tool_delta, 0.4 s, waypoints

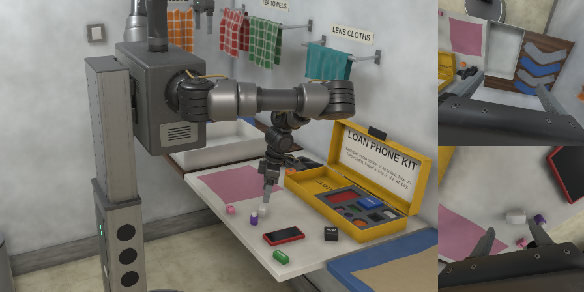R 168 790 1438, -15 99 5, -10 4 -99, 70. L -62 331 2010, 0 100 0, -43 0 90, 110. Base. Camera 1648, 0 39 92, 100 -1 0

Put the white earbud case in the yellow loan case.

R517513506504448513500 L500500500 B500500500
